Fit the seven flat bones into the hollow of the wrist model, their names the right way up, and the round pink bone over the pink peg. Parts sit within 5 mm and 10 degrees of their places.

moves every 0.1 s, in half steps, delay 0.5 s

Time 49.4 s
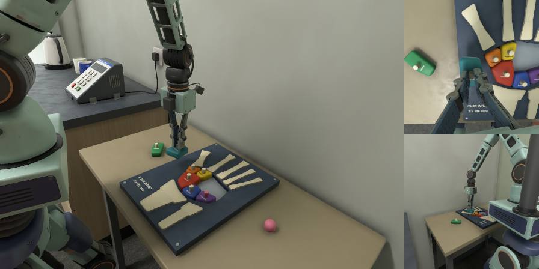C527 R485599423500600500581500441012e463457376

R557518447500502500500
R540528464
R521530481
R509526492e517516498
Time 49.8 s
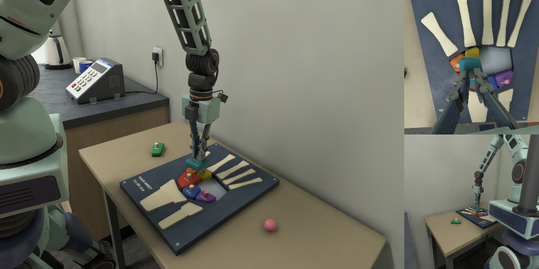C527 R505599405501600500579499439012e469459366

R501514499e510508499
Re503502500
hold
hold
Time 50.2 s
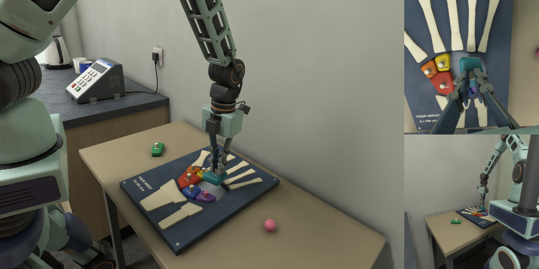C527 R516602394500600500578500438012e475463359

R497506500
R496514498
R496520498
R497522500
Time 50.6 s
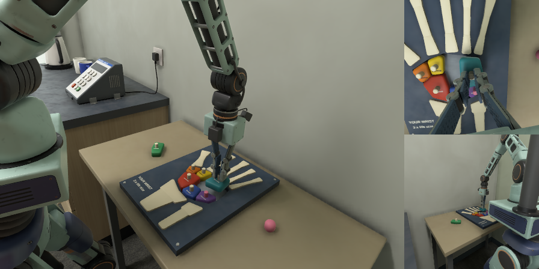C527 R518606392500600500578499438012e478466359

R497522500
R501520499
R504516499
R504512499
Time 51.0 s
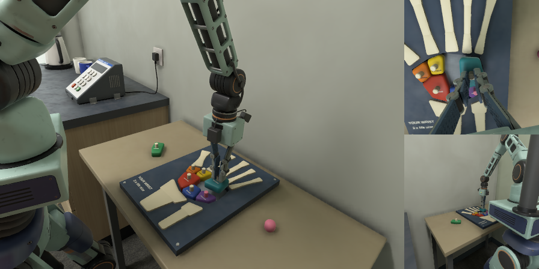C527 R518608392500600499578499438012e478466359

R504508499
R501506499500502500512
hold
hold
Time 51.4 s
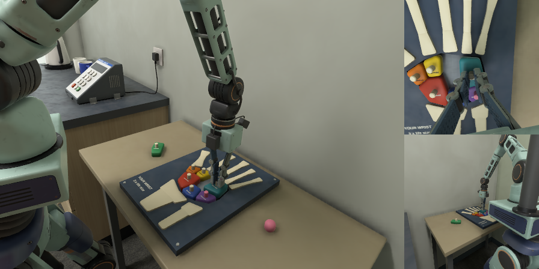C527 R517612392500600499578499438012e480469361

hold
R500498500
R500486500
R499472501
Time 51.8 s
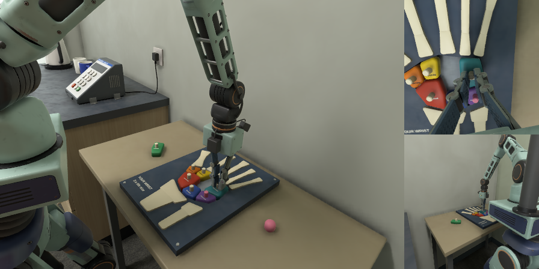C527 R518614392500600499578499437014e482470361

R488454513
R473444529500498503500
R453456550
R435476568500498500500
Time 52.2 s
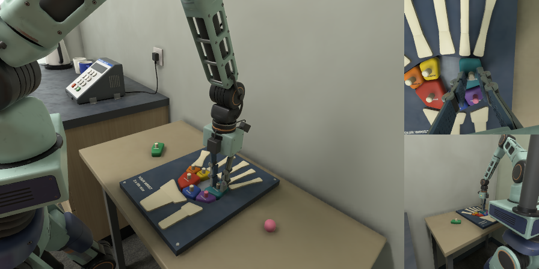C527 R518615392500600499578499437024e482470361

R426492576
R423498579500498500500
R425500575
R426500576500498503500e479498545
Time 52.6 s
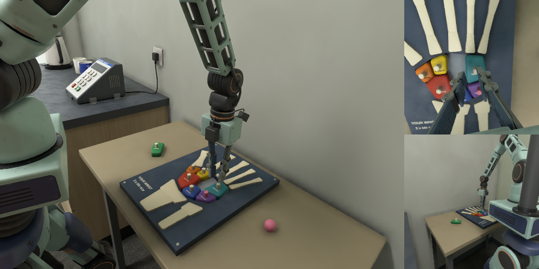C527 R515606395500600500578500437024e477465361

R424500578e480502544
R424502578501498501500
R424500578
R426500576500498500500
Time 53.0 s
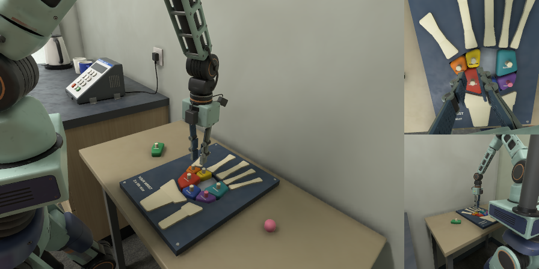C527 R500602410501600499579499438024e469460371

R426502576
R429506574501498501500
R438512563
R450518549501498501500
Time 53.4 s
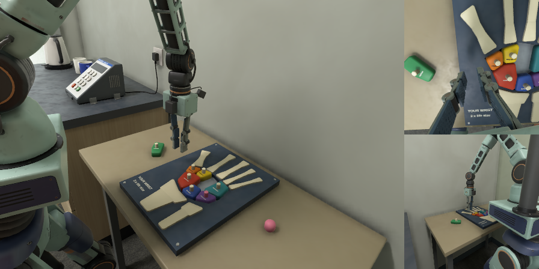C527 R484603427500600499579500439024e464460382

R470522532
R485522516
R494514505
hold
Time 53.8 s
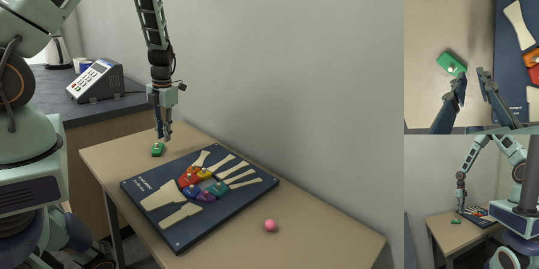C527 R470603442500600499580499440024e457462394

hold
hold
R504510499500500500503
R506522500
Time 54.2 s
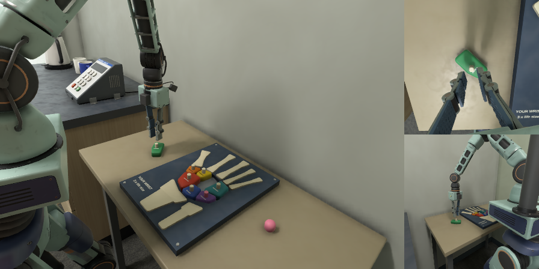C527 R461607451500600499581499441024e455465402

R504532502
R501532501
R500526500500500497500
R501516499
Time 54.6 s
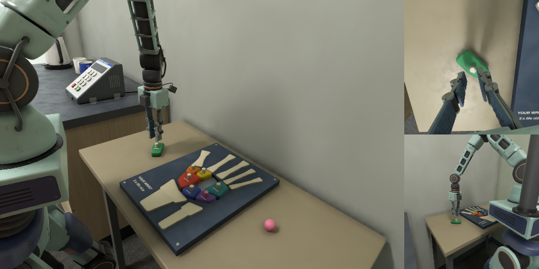C527 R461608451500600499581500441024e455466402

R500508500
hold
hold
R500500500500500500480
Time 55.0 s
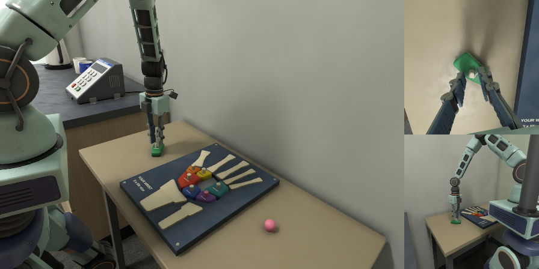C527 R462615451500600499581500441027e456469405

hold
hold
hold
hold
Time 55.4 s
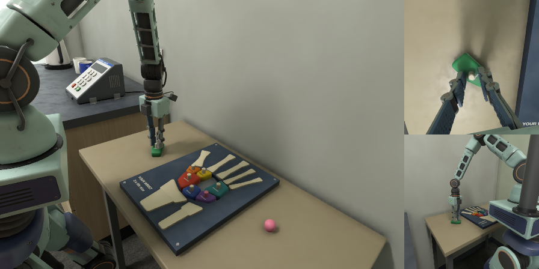C527 R462616451501600499581499441027e456471407

hold
R500496500
R500486500
R500472500
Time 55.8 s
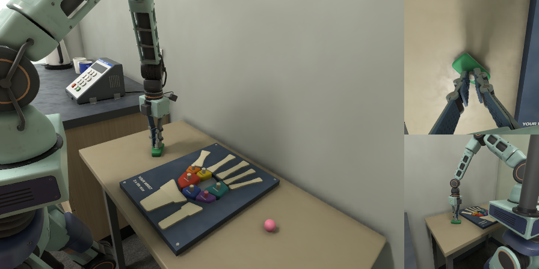C527 R462616451501600499581499441012e456471407

R503450497500502500500
R509432489500506500500e500460452
R529436469499516501500e505460442
R548452449499526501500
R562476434501534501500
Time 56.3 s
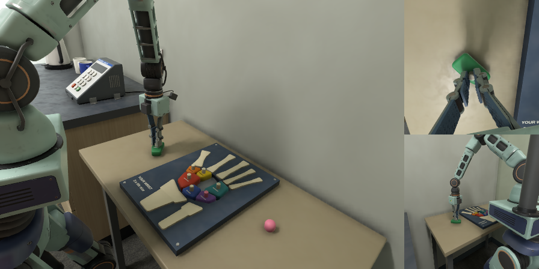C527 R462614451501600499581499441012e456470406

R570492428500538500500
R573498425500538500500
R574498427499538499500
R573500425499536499500
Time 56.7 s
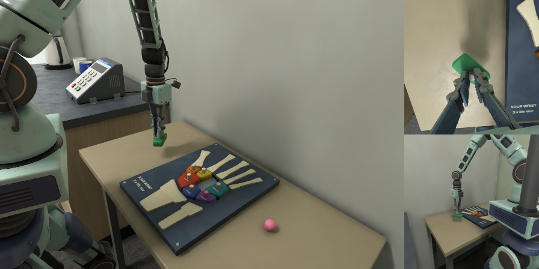C527 R466602447501600499576499434012e455462397

R573500425499536499500
R573500425500538500500
R571498426500536500500
R571502426499534499500
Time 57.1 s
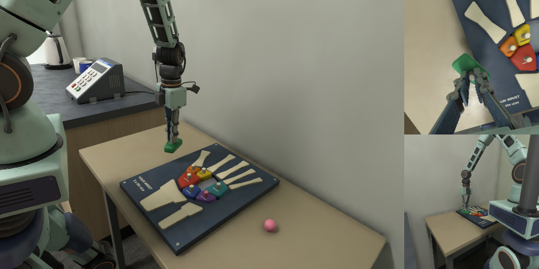C527 R481599431500600500554500416012e458458387

R565508432499532499500
R550520448499522499500
R533530465500510500500
R518530484
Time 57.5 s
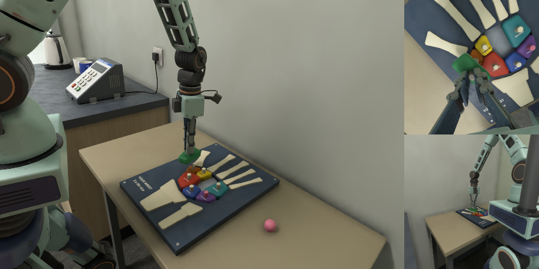C527 R496599415500600500529500404012e462457379

R507524493
R500512497
hold
hold
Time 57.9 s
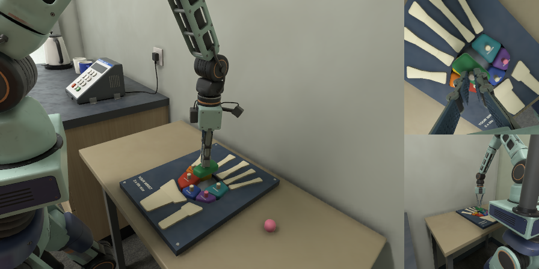C527 R508602402500600499510499400012e467459373

hold
R499510501
R497518503
R499524501
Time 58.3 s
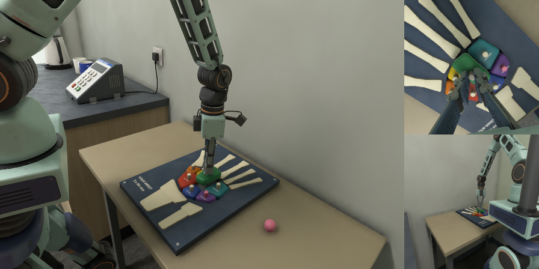C527 R510607400500600499510499400012e471463373

R497526500
R500522500
R500518500
R500512500
R500508500500502500512
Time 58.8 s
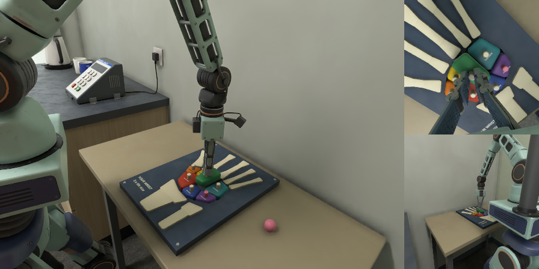C527 R510608401500600499510499400012e472464374

R500504500
R500502500500500500500
hold
R500498500e503500492
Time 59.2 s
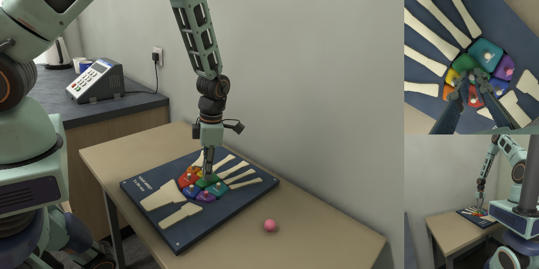C527 R510613401500600499510499400012e475467376

R500486500
R503472497
R513454488
R527444473
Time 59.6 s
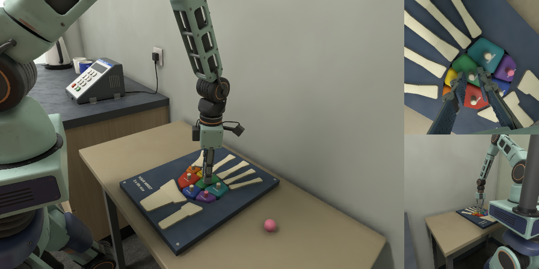C527 R510614401500600499509499400024e475467376

R550456453
R569474436500502500519
R578490428
R578498425
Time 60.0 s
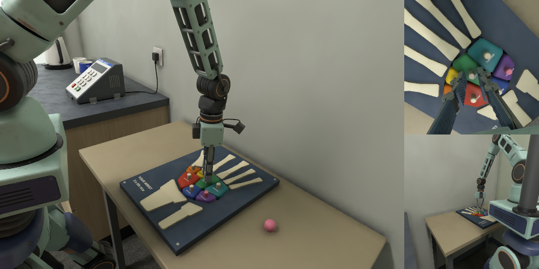C527 R510611401500600499509499400024e474466374

R578500425500502500500
R580500427
R578504425
R574512429
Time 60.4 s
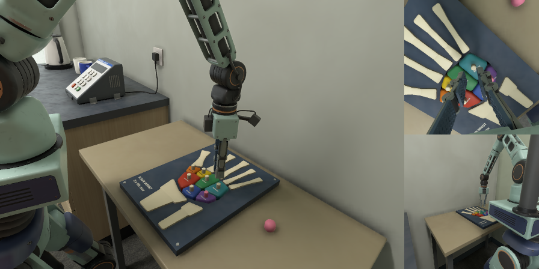C527 R518603393500600499509499400024e473462365

R562522443499502499500
R545532457
R525534477
R512528489
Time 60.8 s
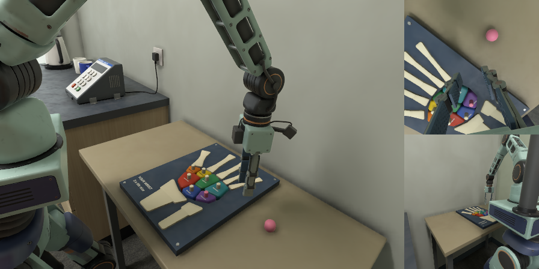C527 R537602375500600500508500400043e480468355

R503516497
hold
hold
hold
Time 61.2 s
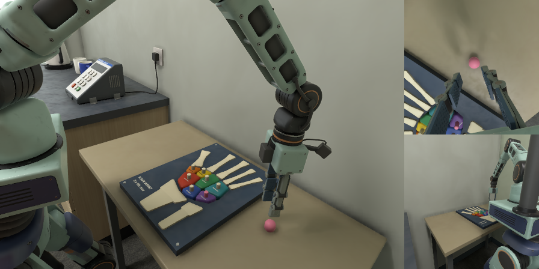C527 R550606363499600499507499400043e487477349

R499514501
R497530500
R497542500501500501500e516526494
R500542500e517530493
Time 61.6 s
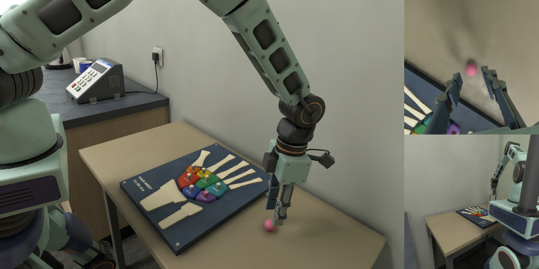C527 R551610361500600499507499400043e489480349

R500532500e511522498
R499522501e507514502
R499512501e504506502
Re501502499
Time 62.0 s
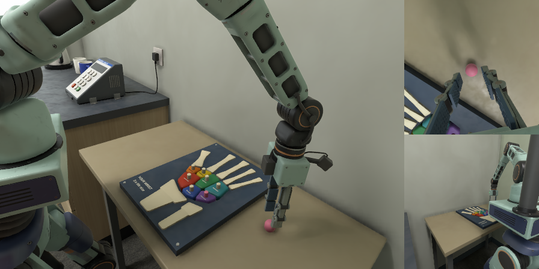C527 R551613361500600499507499400043e490481349

hold
R500498500500500500477
hold
hold
